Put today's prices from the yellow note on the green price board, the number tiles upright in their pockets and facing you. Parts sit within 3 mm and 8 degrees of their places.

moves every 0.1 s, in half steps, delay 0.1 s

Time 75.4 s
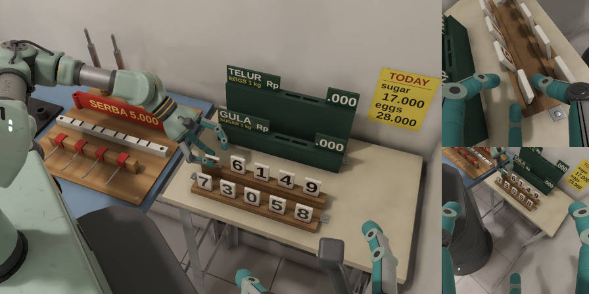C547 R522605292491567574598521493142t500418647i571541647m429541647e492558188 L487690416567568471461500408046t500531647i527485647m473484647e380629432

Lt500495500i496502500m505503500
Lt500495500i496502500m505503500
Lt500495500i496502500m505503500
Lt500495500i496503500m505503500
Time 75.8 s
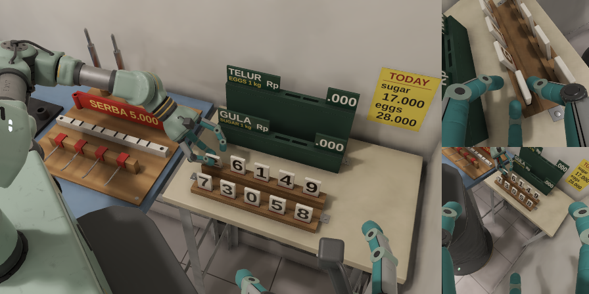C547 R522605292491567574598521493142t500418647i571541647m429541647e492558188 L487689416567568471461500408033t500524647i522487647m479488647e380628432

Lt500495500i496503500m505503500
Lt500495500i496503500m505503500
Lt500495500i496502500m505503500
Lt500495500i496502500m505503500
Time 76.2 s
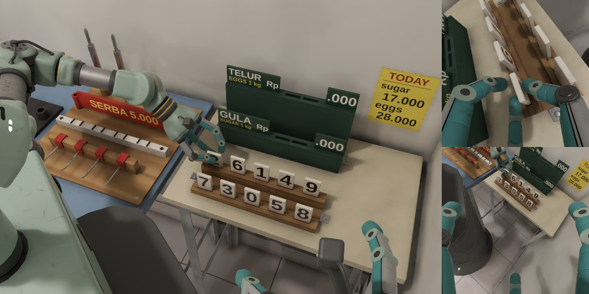C547 R522605292491567574598521493142t500418647i571541647m429541647e492558188 L487689416567568471461500408021t500518647i517490647m485491647e380628432

Lt500495500i495502500m505503500
Lt500495500i495502500m501501499
Lt500500499i495503500
Li495504500
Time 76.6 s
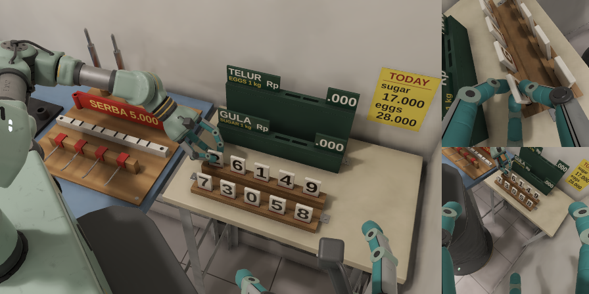C547 R522605292491567574598521493142t500418647i571541647m429541647e492558188 L487689416567568471461500408012t500514648i513492647m489493648e380628432

Li495504499
Lt500498500i499502499
Lt500488495i488507492m512508493
Lt500478488i478514482m523514483
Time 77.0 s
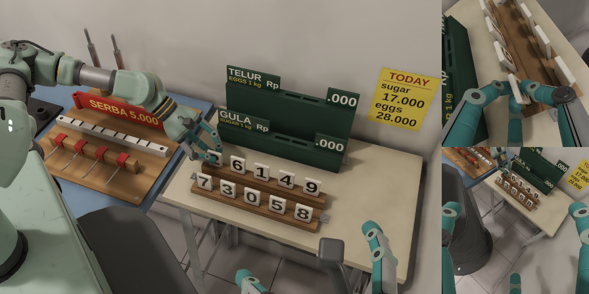C547 R522605292491567574598521493142t500418647i571541647m429541647e492558188 L487690416567568471461500408010t500515647i509494647m489493646e380628432

Lt500473483i472518475m529518476
Li474518476
Lt500475484
hold
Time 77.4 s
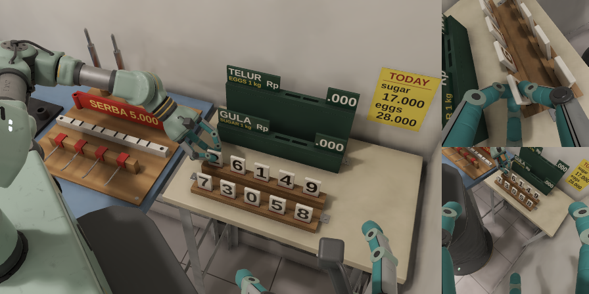C547 R522605292491567574598521493142t500418647i571541647m429541647e492558188 L487690416567568471461500408002t500512646i505494644m494494644e380628432

hold
L500478498
L502456500
L511430506
L524416514
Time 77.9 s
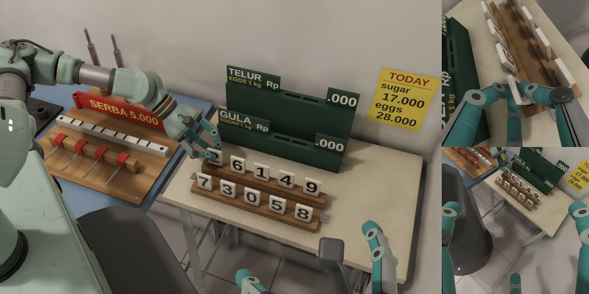C547 R522605292491567574598521493142t500418647i571541647m429541647e492558188 L487687416567568471461500408002t500512646i505494644m494494644e380628432

L548408528
L570408542500502500500e565492521
L586410553e585496525
L594414557500502500500
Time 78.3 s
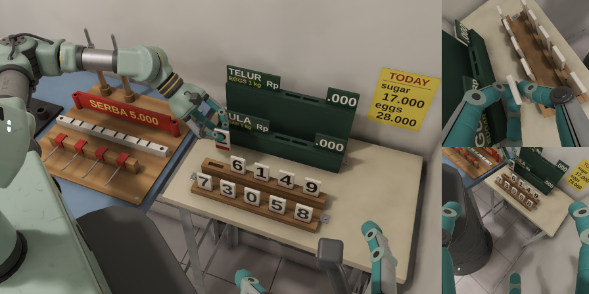C547 R522605292491567574598521493142t500418647i571541647m429541647e492558188 L494673420567568471461500408002t500512646i505494644m494494644e384626433

L597420559
L599422560498502500500
L601428562
L603436564500502502500
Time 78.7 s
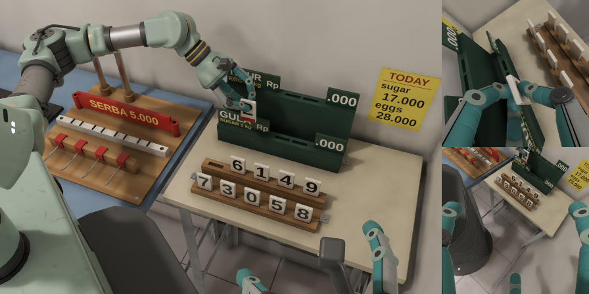C547 R523605292491567574598521493142t500418647i571541647m429541647e492558188 L511659431567568470459499409002t500512646i505494644m494494644e402625437

L603448564
L601460562
L586486553500500500500
L568508542
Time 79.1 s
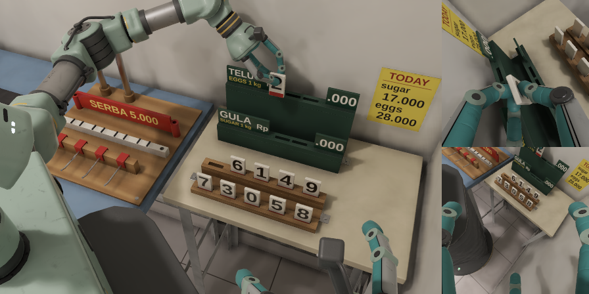C547 R523605292491567574598521493142t500418647i571541647m429541647e492558188 L528650442565569468458498409002t500512646i505494644m494494644e425622437

L540528525
L518532513
L503524505
hold
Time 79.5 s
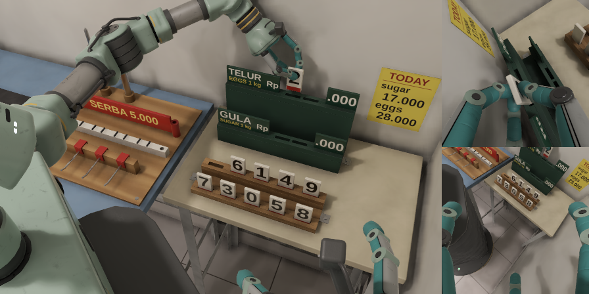C547 R523605292491567574598521493142t500418647i571541647m429541647e491558187 L538653447565569468458498409002t500512646i505494644m494494644e437623434

hold
hold
hold
L498498500
L498502500
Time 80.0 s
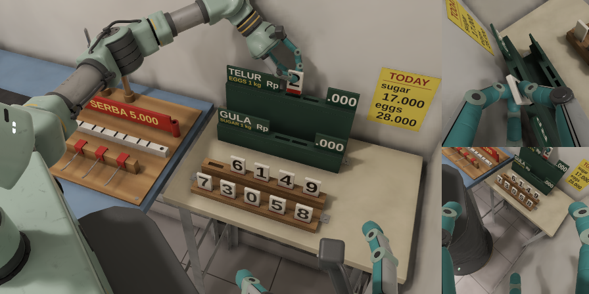C547 R523605292491567574598521493142t500418647i571541647m429541647e492558187 L538655448565569468458498409002t500512646i505494644m494494644e437624434

L498506502502500500500
L498510500
L498510500
L498512498
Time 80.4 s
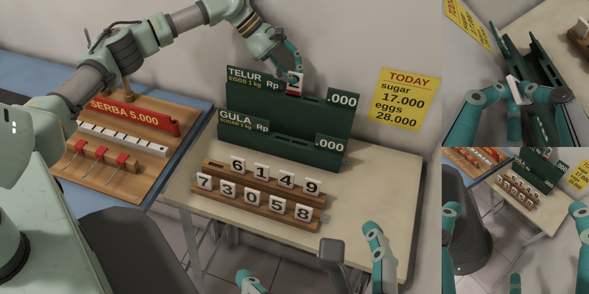C547 R523605292491567574598521493142t500418647i571541647m429541647e492558187 L538656448565569469458499409002t500512646i505494644m494494644e438624433

L498512498
L498512498
L496512497
L496512497
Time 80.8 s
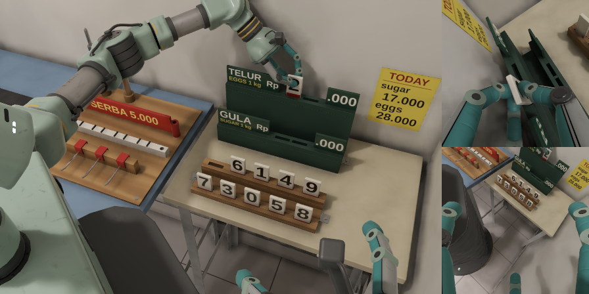C547 R523605292491567574598521493142t500418647i571541647m429541647e492558187 L538659448565569469458499409002t500512646i505494644m494494644e438626433

L496512499
L498510500
L498508500
hold
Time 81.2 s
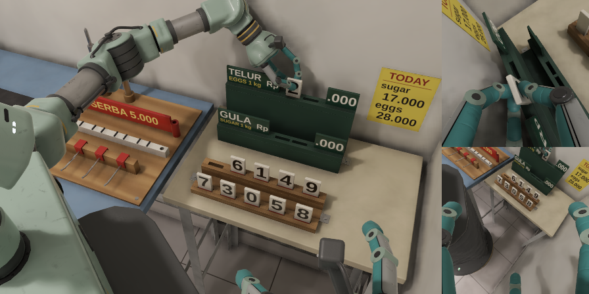C547 R523605292491567574598521493142t500418647i571541647m429541647e492558187 L538661448565569469458499409002t500512646i505494644m494494644e437627433

L498500498
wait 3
L498500498t500481489i480514484m519513485
Lt500493497i493505496m507505496
L498502498t500501500i501500500m499500500
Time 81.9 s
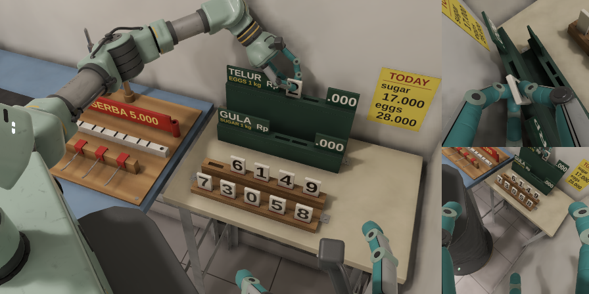C547 R522605292491567574598521493142t500418647i571541647m429541647e492558188 L538662448565569469458499409002t500512646i505494644m494494644e437627433

Lt500502500i502499500m498499500
Lt500503500i502499500m497499500
L498496500t500503500i503498500m497498500
L498476500t500512500i514494501m487494502
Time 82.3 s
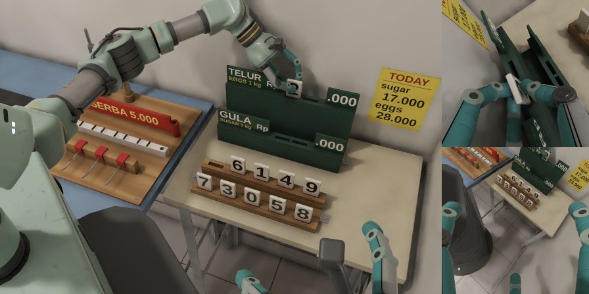C547 R523605292491567574598521493142t500418647i571541647m429541647e492558188 L538662448565569469458499409009t500516647i507493645m492493644e437628433

L498450498t500516500i519491501m482491502
L497418493t500513500
L497396483i510495501m490496501
L498394463
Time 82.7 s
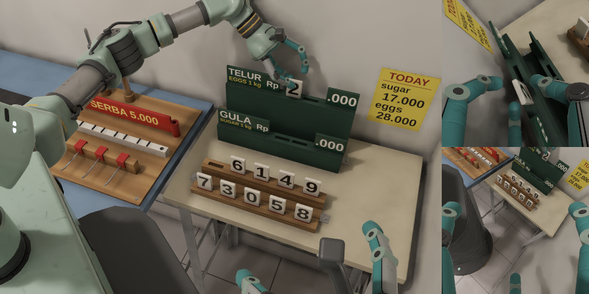C547 R523605292491567574598521493142t500418647i571541647m429541647e492558187 L538654448565569469458499409043t500531647i524485646m476485646e438625433

L498408439e485454506
L497440410498500498500
L497472388499500496500i501500500
L495506373497498493500
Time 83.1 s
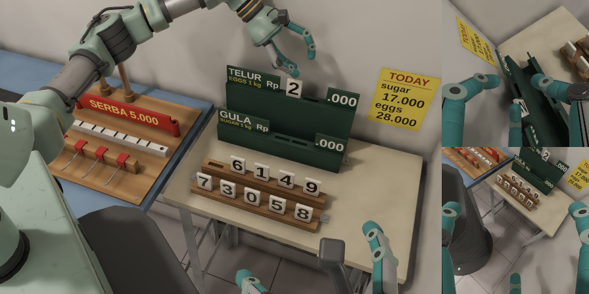C547 R523605292491567574598521493142t500418647i571541647m429541647e492558187 L538640437566569469458499409047t500532647i527484647m473484647e435617435

L496530369
L497546372497498493500
L497558376497500493500
L496566380497500491500
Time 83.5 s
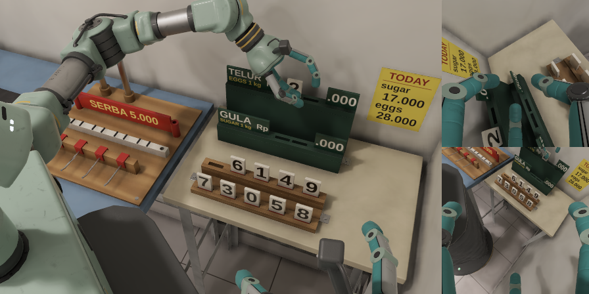C547 R522605292491567574598521493142t500418647i571541647m429541647e492558187 L538645416568566470460500408047t500532647i528484647m473484647e429620436

L495572384497500493500
L497576386497500493500
L496582390
L497586398499500496500
